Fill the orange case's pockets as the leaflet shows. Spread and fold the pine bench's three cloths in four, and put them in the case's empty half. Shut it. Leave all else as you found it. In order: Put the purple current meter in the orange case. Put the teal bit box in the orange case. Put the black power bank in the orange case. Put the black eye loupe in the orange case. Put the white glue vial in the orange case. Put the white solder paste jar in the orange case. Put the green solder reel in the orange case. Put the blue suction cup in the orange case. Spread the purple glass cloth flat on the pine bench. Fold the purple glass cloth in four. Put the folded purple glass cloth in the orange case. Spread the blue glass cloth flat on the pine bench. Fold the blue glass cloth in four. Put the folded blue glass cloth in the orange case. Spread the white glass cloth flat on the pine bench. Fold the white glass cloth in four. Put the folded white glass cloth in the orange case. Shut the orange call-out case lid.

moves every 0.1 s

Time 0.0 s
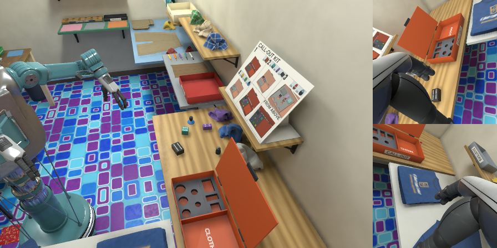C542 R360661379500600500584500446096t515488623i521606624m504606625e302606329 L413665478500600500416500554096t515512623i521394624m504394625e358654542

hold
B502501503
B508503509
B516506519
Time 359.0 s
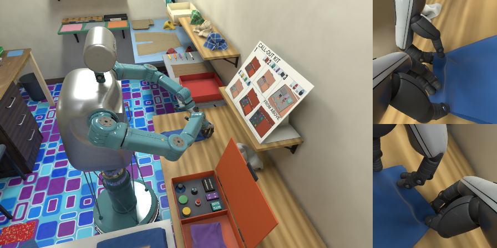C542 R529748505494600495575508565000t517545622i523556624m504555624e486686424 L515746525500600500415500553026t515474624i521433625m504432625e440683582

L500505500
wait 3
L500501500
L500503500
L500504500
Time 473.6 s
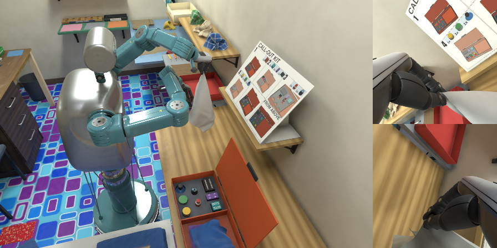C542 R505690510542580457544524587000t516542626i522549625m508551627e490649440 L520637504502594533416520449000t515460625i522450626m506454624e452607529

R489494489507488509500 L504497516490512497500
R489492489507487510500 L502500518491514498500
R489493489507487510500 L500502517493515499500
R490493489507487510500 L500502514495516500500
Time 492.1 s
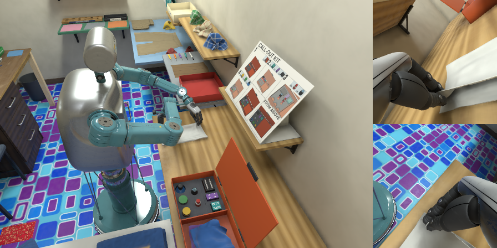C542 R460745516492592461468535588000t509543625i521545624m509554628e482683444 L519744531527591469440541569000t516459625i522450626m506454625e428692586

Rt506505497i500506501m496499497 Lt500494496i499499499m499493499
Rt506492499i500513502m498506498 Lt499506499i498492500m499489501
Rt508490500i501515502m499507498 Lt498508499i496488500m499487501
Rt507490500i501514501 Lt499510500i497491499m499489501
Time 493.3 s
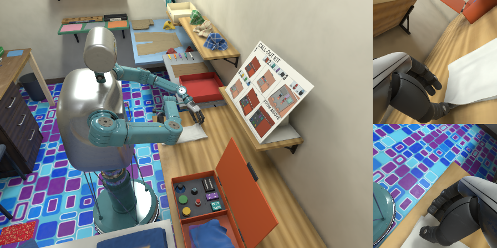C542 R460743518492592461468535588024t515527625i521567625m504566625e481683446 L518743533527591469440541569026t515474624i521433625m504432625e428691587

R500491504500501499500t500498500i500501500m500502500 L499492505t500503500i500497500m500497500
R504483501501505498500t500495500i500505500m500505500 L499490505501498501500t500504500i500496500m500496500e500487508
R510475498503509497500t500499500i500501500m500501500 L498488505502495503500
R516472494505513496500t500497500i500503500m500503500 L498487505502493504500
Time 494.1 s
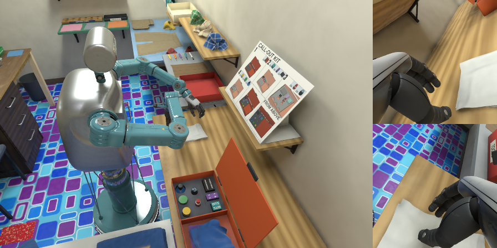C542 R473728514491596474502527596036t515522625i521572626m504573625e488676434 L516733538524595478427532560039t514480624i521426625m504426625e427677595

R533495486506516495500 L498490503502492505500t501502500
R533496485505516496500 L498492501502492505500
R533497485505516496500 L499494500503491505500i500499500m500499500
R533498487505517495500 L500496500503491505500
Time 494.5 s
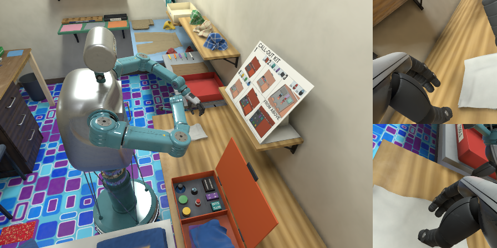C542 R487727508492598484526518595036t515522625i521572626m504573625e490676422 L516730539519597485418525552041t515481624i521425625m504425625e428671597

R533499489505516495500 L501497499503492504500
R534501491505516495500e501500483 L500498498503492504500
R536503493506516495500e500501487 L501498498503491504500t500501500
R537506496506517495500 L501499498502491504500
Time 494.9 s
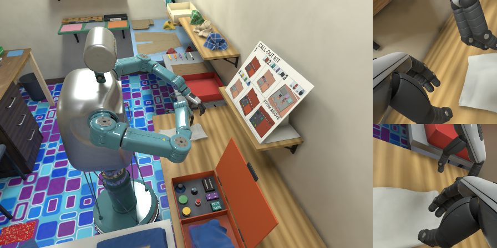C542 R502727505496600493549508587036t515522625i521572626m504573625e491676415 L516729538515598491411518542042t515481624i521425625m504425625e430672596

R537509498506516495500 L501500498502492504500i500499500m500499500
R537511501505516495500 L500500497503492505500
R537512503505516495500 L500500497503492505500
R533511503505514495500 L501499498503493504500
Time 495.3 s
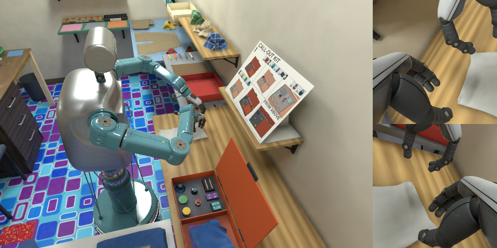C542 R518732506501600501568499574036t515522625i521572626m504573625e489680415 L516729538509599496406510532043t515482624i521424625m504424625e432672594

R528510503504512496500 L501500498502494503500t500501500
R520507503503509497500 L501500498501495502500
R512505502502506498500 L500500499501497501500
R506502501
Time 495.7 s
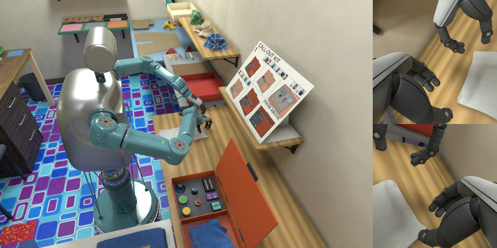C542 R525735507505600504576494565036t515522625i521572626m504573625e488683417 L516729537507600498404507527044t515482624i521424625m504424625e434673592

R502500500
hold
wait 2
R501503500500501500500
R502507501500502500500
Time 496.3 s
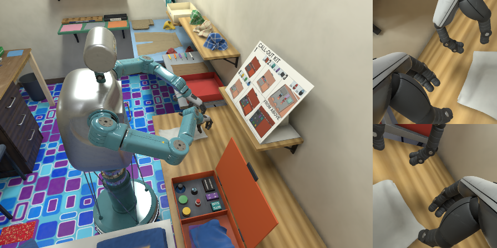C542 R526735507506600504576493565036t515522625i521572626m504573625e488683417 L516729537507600498404507527044t515483624i521424625m504424625e434673592

R504512501500504501500
R506516501500505501500e498504508
R506517501500504500500
R504515501500502500500
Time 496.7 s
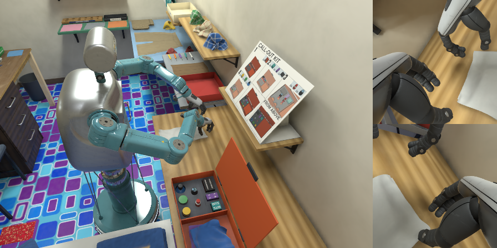C542 R528741507505600504580494560036t515522625i521572626m504573625e487685420 L516729537507600498404507527044t515483624i521424625m504424625e434673592

R502513501
R501510500
R501508500
R501505500
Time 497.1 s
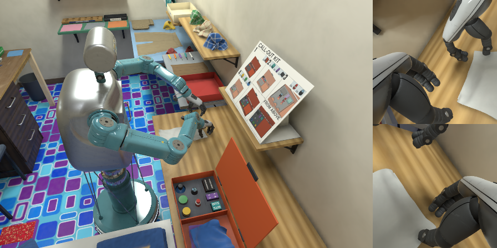C542 R528745507505600504580494560036t515522625i521572626m504573625e486687421 L516729537507600498404507527044t515483624i521424625m504424625e434673592

hold
hold
hold
R500500500
R500502500
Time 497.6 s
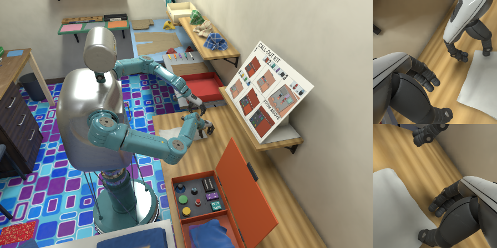C542 R528746507505600504580494560036t515522625i521572626m504573625e486688421 L516729537507600498404507527044t515483624i521424625m504424625e434673592

R500503500
R500503500
R500503500t500503500i500498500
R500503501t500507499i500496499m500498500
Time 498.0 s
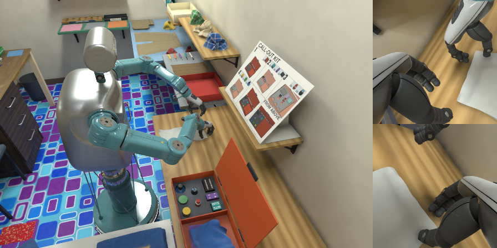C542 R528747507505600504580494560035t515522625i521571626m504573625e485688422 L516729537507600498404507527044t515483624i521424625m504424625e434673592

Rt500505500i500495500m500495500
R500503500
Rt501505499i500497500m500499500
Rt500501500i500499500m500499500
Rt501502500i500498500
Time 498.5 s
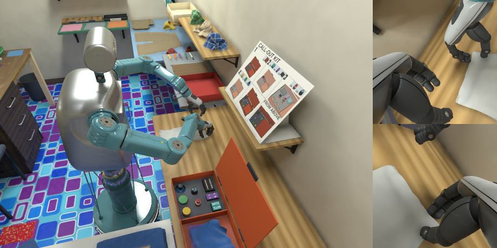C542 R528747507505600504580494560025t515528624i521566625m504568625e485688422 L516729537507600498404507527044t515483624i521424625m504424625e434673592

Rt501509498i500494498m500496499
R500503499t502516495i499489497m500494498
Rt501516495i499489497m500494498
R500502500t501509498i500494499
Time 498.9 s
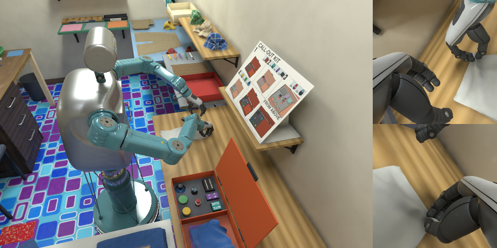C542 R528748507505600504580494560003t516541620i520556623m504562623e485688422 L516729537507600498404507527044t515483624i521424625m504424625e434673592

Rt500501500i500499500m500498500
R500502500t499498501
Rt499496502i500501501m500500501
R500502500t499495502i500502501
R500503500t499495502i500503501
Rt499494502m500500501
Ri501502501
hold
Ri500500501
Rt500500501i500497500m500499500
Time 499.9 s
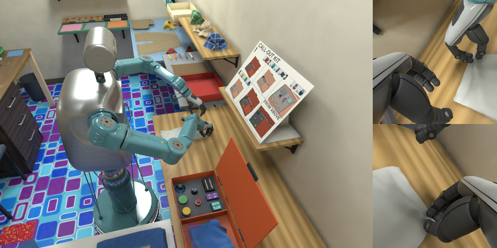C542 R529748508505600504580494560006t516539622i521559625m504561625e485689422 L516729537507600498404507527044t515483624i521424625m504424625e434673592

Rt501505499i499494498m500497499
Rt501513496i499489496m500494498
Rt502517493i499487495m500492497
R500503499t502518492i500487495m500492497
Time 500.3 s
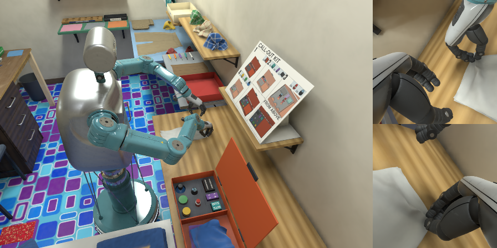C542 R528748508505600504580494560000t516542622i520555624m504558624e485689422 L516729537507600498404507527044t515483624i521424625m504424625e434673592

Rt502519491i500486494
Ri499486494m501494498
Rt502520491i498485494m501494498
hold
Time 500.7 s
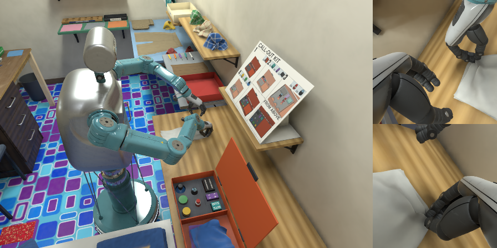C542 R528748508505600504580494560000t516543622i520555624m505555624e485689422 L516729537507600498404507527044t515483624i521424625m504424625e434673592

Rt502520491m500494498
Ri500484493m500494497
Rt502521490
Ri501483493m500494497
hold
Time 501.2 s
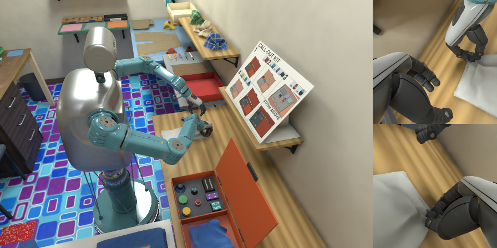C542 R528748508505600504580494560000t516543622i520555624m504554623e485689422 L516729537507600498404507527044t515483624i521424625m504424625e434673592

hold
Rt501521490m501494498
hold
hold
R500501500t501521490 L501502499499500501500
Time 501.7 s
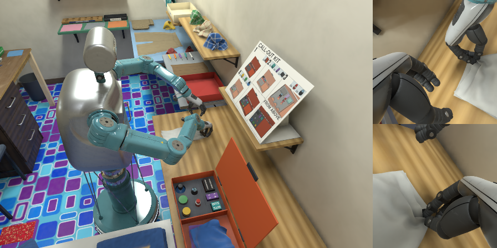C542 R529748507505600504580494560000t517544622i525552624m505552623e485689422 L516729537507600498404507527044t515483624i521424625m504424625e434673592

R499498500 L502504499497500502500
R498493500499500501500 L502506498495500503500
R497486500498499501500m500494497 L503508498494500503500e502499499
R496481501498498502500 L504510498493500503500
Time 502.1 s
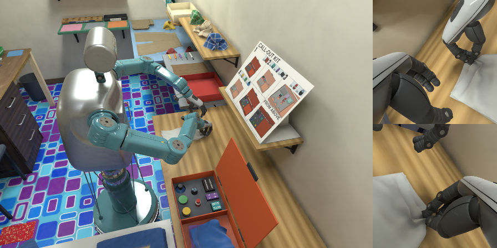C542 R528745507504600502580496560000t515548620i525551624m505552623e486687422 L516732536503600492404505526044t515483624i521424625m504424625e435673592

R495478501498498502500t503517492 L504510498492500503500
R495480501498499502500t503512494 L503510497492501504500
R496482501498499502500i497492496 L503507497493501503500
R497488501499499502500 L503505498495500502500
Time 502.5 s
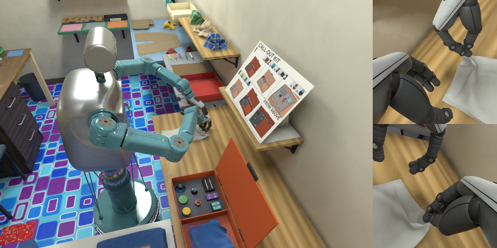C542 R526737508501600500578499562000t515554619i524545622m504552623e488683421 L518735535498598482404503527044t515483624i521424625m504424625e436674590

R499493501i496493497 L501503500
hold
R500500499
Rt503510495i498491496m500494498
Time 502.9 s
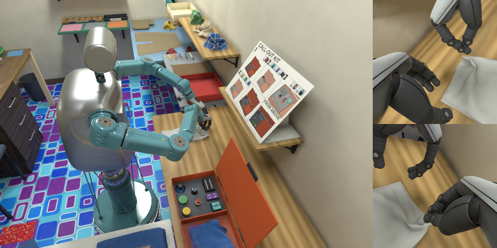C542 R525735508500600500578500562000t514554618i521546623m504552623e488682421 L518736535498598480404503526044t515483624i521424625m504424625e436675590

Rt502503498i500495498m500496499
R500500500t501497500i500499501m500499500 L500500500
R501500500500501500500t500495501i499501502
R502500500500502500500t499491502i500505502m500502501
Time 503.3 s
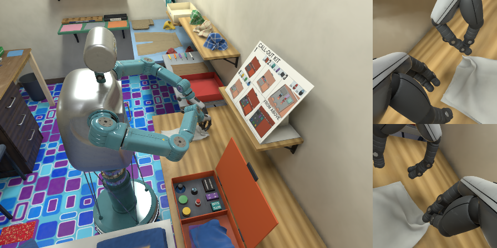C542 R525735508500600500578500562000t514552618i523547624m503551623e488682421 L518736535498598480404503526044t515483624i521424625m504424625e436675590

R503501499500505501500t498483504i501509502m500507502
R504501499500508501500t498486504i501509503m500504503
R505501499500509501500t498482504i502510503m499510503
R506501499499510501500t500488503i503512503m500503501
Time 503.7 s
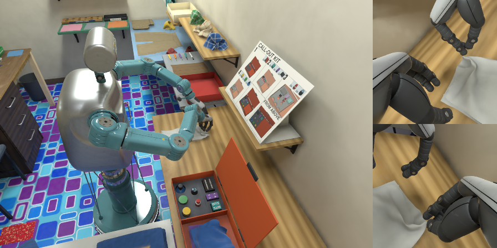C542 R527735507499600500584501554001t512539622i524555627m503557626e488683423 L518736535498598480404503526044t515483624i521424625m504424625e436675590

R507502498499511501500t500491501i501507501m500506500
R506502498499511501500t501496501i499504500m501502500
R505502499500510501500t501495501i498507500m501506500
R505503499500510501500t502498501i499505500m501503500
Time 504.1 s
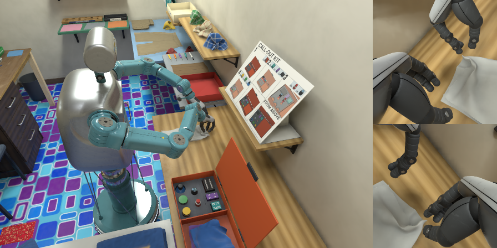C542 R529736507497600499591503541014t513531623i523558628m504562626e487683426 L518736535498598480404503526044t515483624i521424625m504424625e436675590

R505506499499510500500t502496501i499507499m500504500
R505508499499509500500t501499500i499507499m500501499
R504510499499507501500t501497500i499505498m500503499
R503511499500506501500t500493501i499510499m500507500
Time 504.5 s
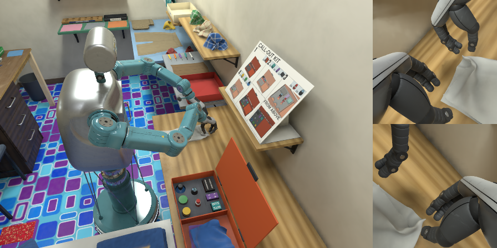C542 R531739506496600499596505529021t514528623i522565627m504565625e486684430 L518736535498598480404503526044t515483624i521424625m504424625e436675590

R501512500500504501500t501493501i499507499m500507500
R501512500
R501511500
R500509500
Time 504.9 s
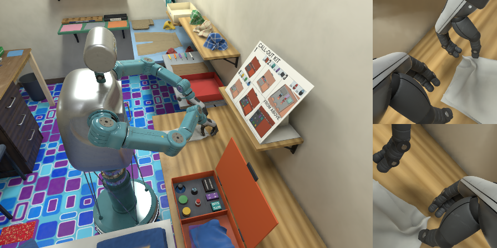C542 R532744506494600499597506525035t515522624i521571626m504572625e485686432 L518736535498598480404503526044t515483624i521424625m504424625e436675590

R500507500
R500505500
hold
hold
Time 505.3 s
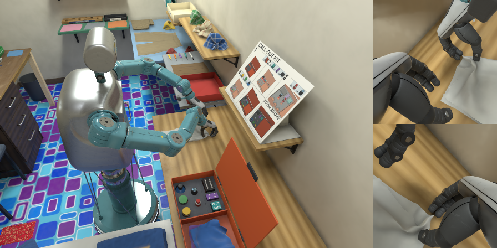C542 R532746506495600499597506525035t515522624i521571626m504572625e484687432 L518736535498598480404503526044t515483624i521424625m504424625e436675590

R500500500
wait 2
R500500499
R501502497
R501504496
R500504497
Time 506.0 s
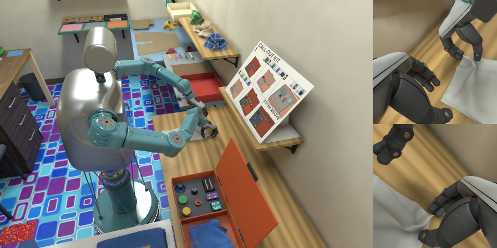C542 R532747505495600499597506525035t515521624i521571626m504572625e484688431 L518736535498598480404503526044t515483624i521424625m504424625e436675590

R500503499
R500504500
Rt500501500i500499500
R499504500t500505499i500497499m500499499
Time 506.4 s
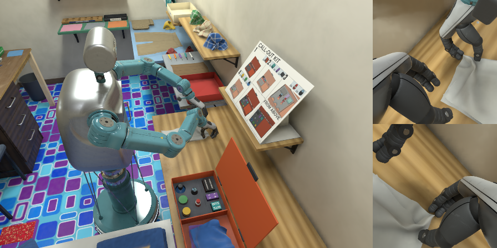C542 R532747505495600499597505525034t515522624i521571625m504572625e484688431 L518736535498598480404503526044t515483624i521424625m504424625e436675590

Rt501510498i500494499m500497499
Rt501513497i500491498m500496499
Rt501510498
Rt500502500i500497500
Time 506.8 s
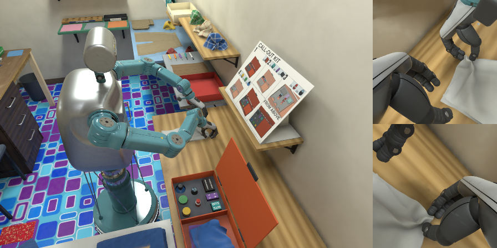C542 R532748505495600499597505525016t516534622i521562624m504568624e484688431 L518736535498598480404503526044t515483624i521424625m504424625e436675590

R499503499t500498501i500501501m500499501
Rt499495502i500503501m500500501
Rm500500501
R499504500i500502501m500499501
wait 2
R499504499t500502499i500500501m500498500
Rt501507498i500497499m500497499
R499503499t501510497i500495498m500496499
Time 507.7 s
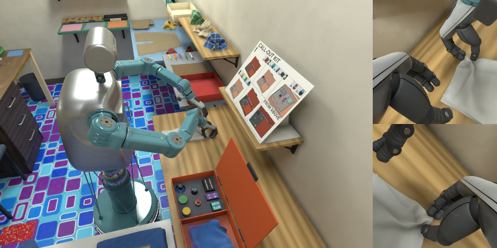C542 R532748505495600499597505525017t516532623i521562625m504566624e484688431 L518736535498598480404503526044t515483624i521424625m504424625e436675590

hold
R499503500t500509498i500494499m500497500
Rt501514495i500491497m500495499
R499503500t501512496m500495499
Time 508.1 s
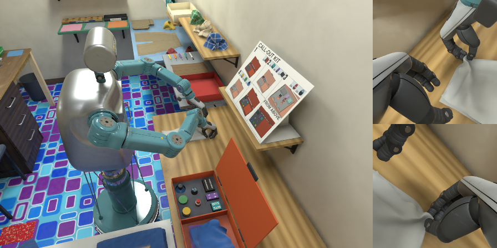C542 R532748505495600499597505525002t516542621i521557623m504561623e484688431 L518736535498598480404503526044t515483624i521424625m504424625e436675590

Rt501509497i500493498
Rt501506498i499494499m500499500
R499504500t500504499i499495499m500500501
Rt500505499i499494499m500499501
hold
R499504499t501510496i500492497m500497499
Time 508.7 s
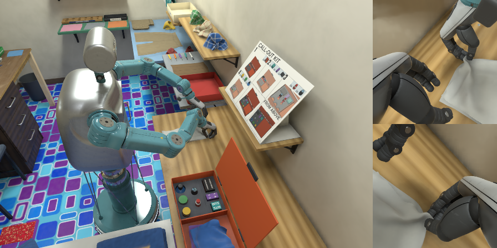C542 R532748505495600499597505525000t515541622i520556624m504558624e484688431 L518736535498598480404503526044t515483624i521424625m504424625e436675590

R499504499t502514495i500489496m500496499
Rt502518492i500486494m500495498
Rt503519491i499485494
R499503500t503519491m500497499
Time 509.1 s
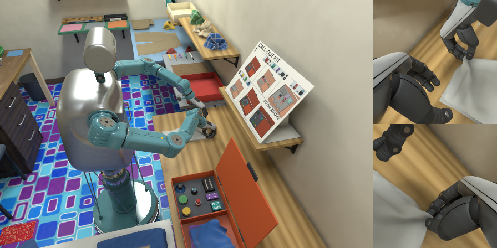C542 R532748505495600499597505525000t515543621i522556624m504553622e484688431 L518736535498598480404503526044t515483624i521424625m504424625e436675590

Ri498484494
hold
R499504499t504519491i499483493m500498499
Rt504520491
R499504500
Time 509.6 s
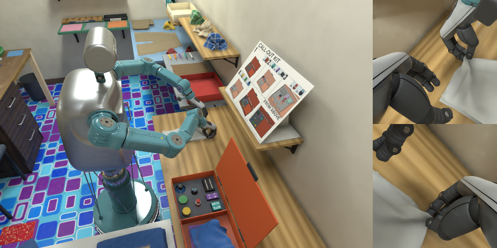C542 R532748505495600499597505525000t515544621i523555624m504551621e484688431 L518736535498598480404503526044t515483624i521424625m504424625e436675590

Rm501498500
Rt504519491
hold
R500500500500500500500i496484493m500497499
hold
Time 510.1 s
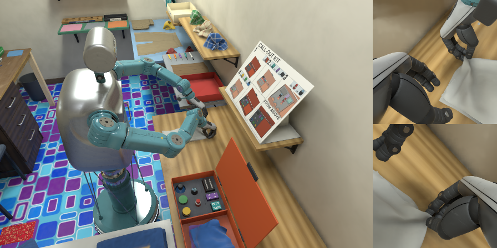C542 R532748505495600499597505525000t514545621i523555625m505551622e484688431 L518736535498598480404503526044t515483624i521424625m504424625e436675590

R499501501t504519491i497483493
R498498501
R498495501i501482492
R499492501500498500500t506520491
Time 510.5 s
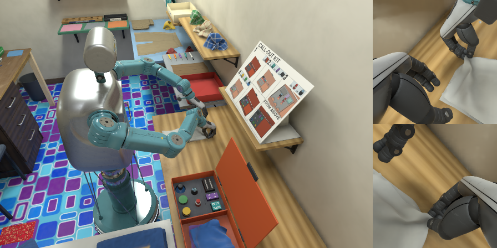C542 R532747505495600499597505525000t512544621i520555625m504551623e484688431 L518736535498598480404503526044t515483624i521424625m504424625e436675590

R498490501500496500500i499482492m500497498
R497488501500494500500i495484493m500496498
R496486501500493500500
R497486502500492500500t506519491i496483492
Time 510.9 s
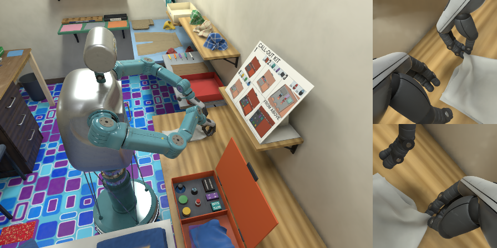C542 R531742505496600499594505533000t512547621i523553625m504553623e485686428 L518736535498598480404503526044t515483624i521424625m504424625e436675590

R497486502500492500500t506519491
R497488502500493500500m501494498
R497489501500494499500
R497492501501495500500
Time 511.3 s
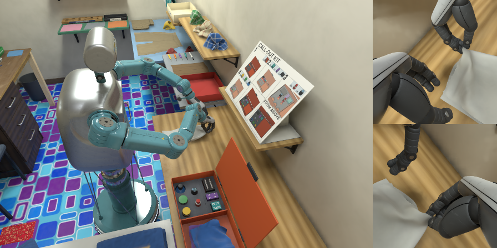C542 R529737506496600498591504542000t511547621i521554625m504553624e487684426 L518736535498598480404503526044t515483624i521424625m504424625e436675590

R498494501501497500500i498482492
R500497501500498500500
R500499500
Rt506520491
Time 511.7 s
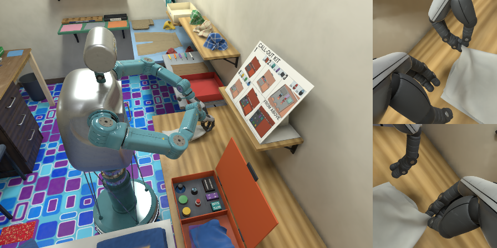C542 R529735506497600499589504546000t512546621i522553625m505553624e487684425 L518736535498598480404503526044t515483624i521424625m504424625e436675590

hold
Rm500493497
hold
Rt506520490 L502501498
R500500500501499501500i497481491 L506502496500499501500t500499500
R501500500503499502500m501493496 L510504492500497501500t500495500i500502500m500501500
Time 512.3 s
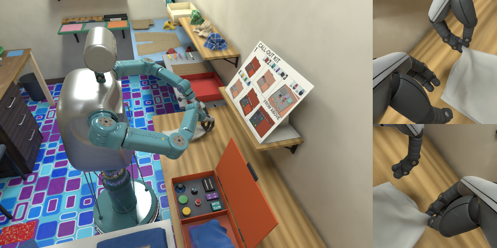C542 R529735506496600499589504546000t512547622i522554625m504553624e487684425 L519736534497598480403503526044t515482624i521424625m504424625e437675589

R501499499504498502500 L513505490500496501500t500498500m500502500
R501498499504498502500 L514506489500497501500t500497500m500501500
R500498500504498502500 L514507490500497502500t500501500i500499500
R500499500504498502500 L511509491500497501500t500499500i500500501
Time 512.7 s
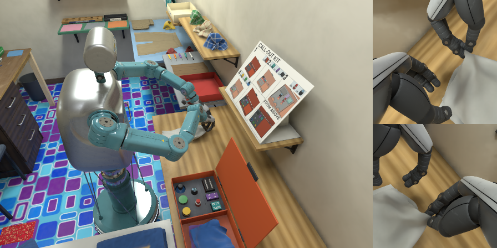C542 R529734506493600504587504548000t512547622i523553625m504552624e487685423 L525739530496598479402501521039t515479624i521426625m504425625e443677583

R500499499504497502500 L507510493t500495500i500503500m500502500
R501499499504497502500 L503511495t500491499i500506500m500503500
R501499500504498502500 L501511497t500501500i500501500m500501500
R500500500504498502500 L500511497
